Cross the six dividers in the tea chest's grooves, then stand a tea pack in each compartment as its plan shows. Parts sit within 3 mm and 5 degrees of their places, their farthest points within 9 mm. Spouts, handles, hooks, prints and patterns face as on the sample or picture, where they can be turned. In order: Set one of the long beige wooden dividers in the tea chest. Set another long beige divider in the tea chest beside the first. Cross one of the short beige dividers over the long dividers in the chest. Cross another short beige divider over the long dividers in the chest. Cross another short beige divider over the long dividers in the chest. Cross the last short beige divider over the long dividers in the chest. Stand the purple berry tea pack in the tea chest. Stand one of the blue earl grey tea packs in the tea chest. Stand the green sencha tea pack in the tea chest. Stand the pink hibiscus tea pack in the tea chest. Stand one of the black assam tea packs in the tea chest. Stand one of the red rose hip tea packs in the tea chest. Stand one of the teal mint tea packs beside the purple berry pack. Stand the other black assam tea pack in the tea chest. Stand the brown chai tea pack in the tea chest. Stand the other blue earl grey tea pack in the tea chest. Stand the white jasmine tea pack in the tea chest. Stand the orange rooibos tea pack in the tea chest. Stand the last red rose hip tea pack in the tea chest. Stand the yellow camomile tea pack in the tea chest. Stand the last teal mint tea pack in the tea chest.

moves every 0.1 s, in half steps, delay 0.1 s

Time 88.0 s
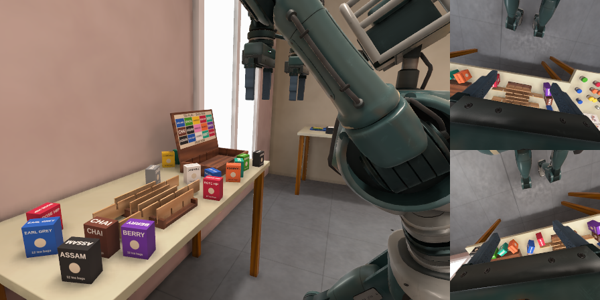C513 R559505460499600500454500411110e620470499 L520505416501600500453500412110e514464343

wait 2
B501498500
B502495500
B503492501
B505490501
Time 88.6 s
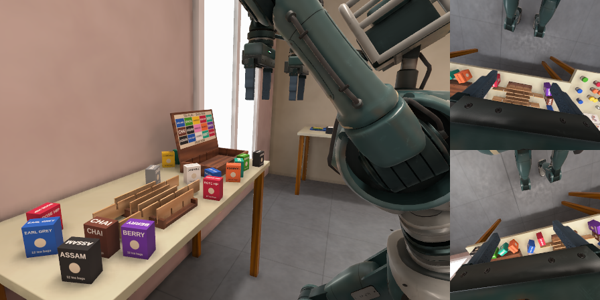C513 R559505462500600500454500411110e620470501 L521505418501600500453500412110e514464345

B506488501
B506486501
B507484501
B508481501
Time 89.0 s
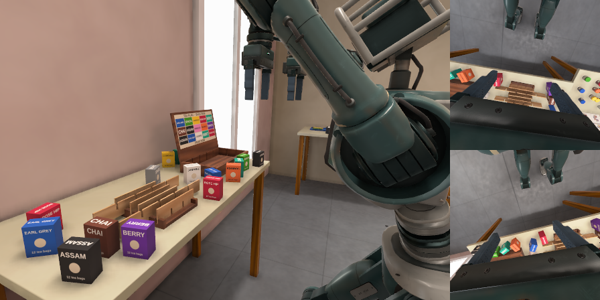C513 R559505468500600500454500411110e620470507 L521505424500600500454500411110e515464351

B509479501
B510477502
B512475502
B512473502
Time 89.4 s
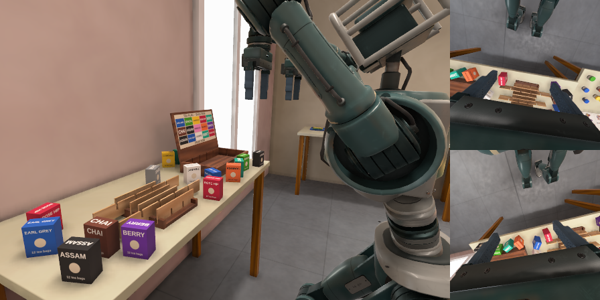C513 R559505479500600500454500411110e620470518 L521505434500600500454500411110e516464361

B512472502
B513470502
B514468502
B515467502
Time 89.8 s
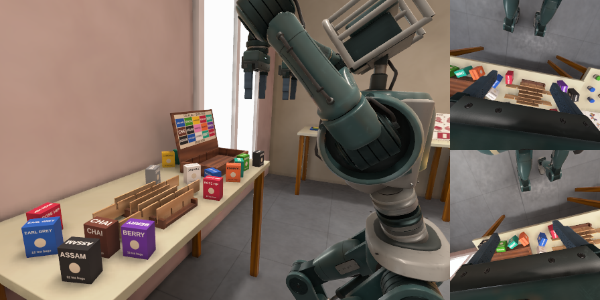C513 R559505493500600500455500411110e621470532 L522505448501600500455500411110e517464375

B516466502
B516464503
B516463503
B517462503
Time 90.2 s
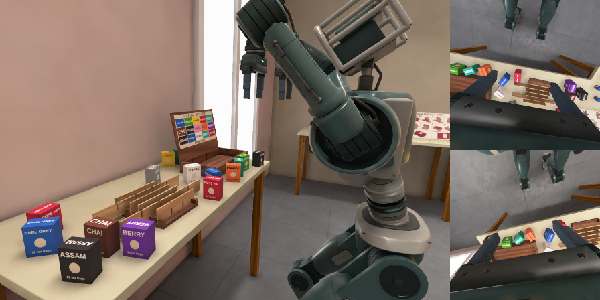C513 R560505509500600500456500410110e620470549 L522505464501600500455500411110e518464391

B518461502
B518460502
B518460503
B518460503
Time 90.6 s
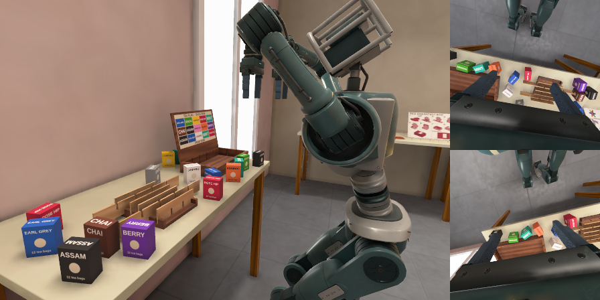C513 R560505528500600500456500410110e620470568 L523505482501600500456500410110e519464409

B518460503
B518459503
B518459503
B518460503
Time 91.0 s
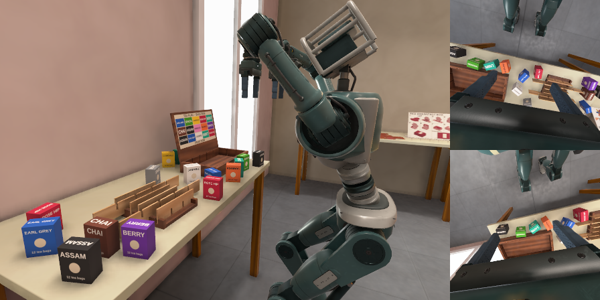C513 R560505547500600500457500410110e620470587 L523505501501600500457500410110e520464428

B518461502
B517460502
B517460503
B517462503
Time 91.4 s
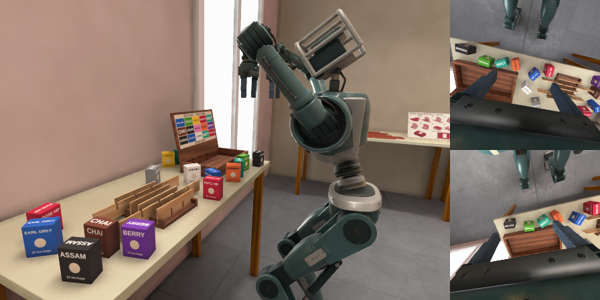C513 R560505565500600500458500409110e619470606 L524505519501600500458500409110e521464446

B517463503
B516464502
B516465502
B516465502
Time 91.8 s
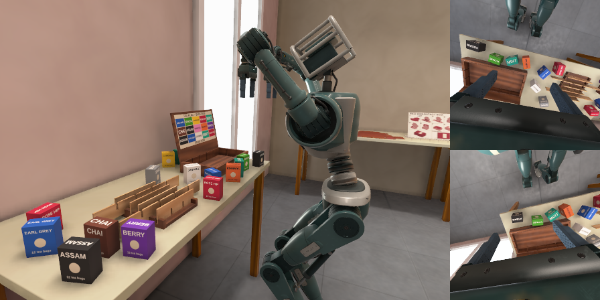C513 R559505582500600500458500409110e619470623 L523505535500600500458500409110e521464462

B515467503
B513469503
B513471502
B512472501
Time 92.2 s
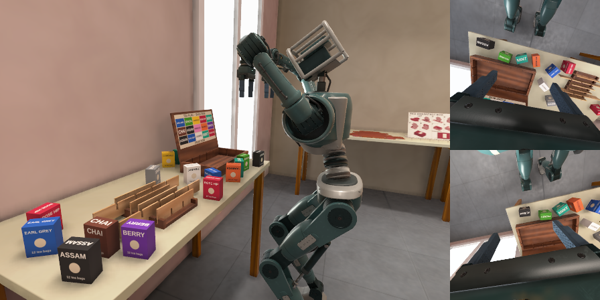C513 R559505596499600500459500409110e618470639 L523505549500600500459500409110e521464476

B512474502
B511476502
B510478502
B509480501
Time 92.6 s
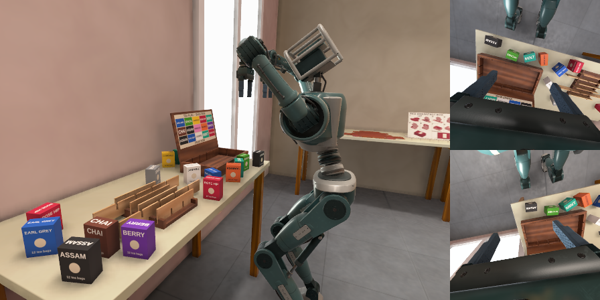C513 R558505608500600500460500409110e617470650 L523505561501600500459500409110e522464488

B508482501
B507485501
B506487501
B504489501
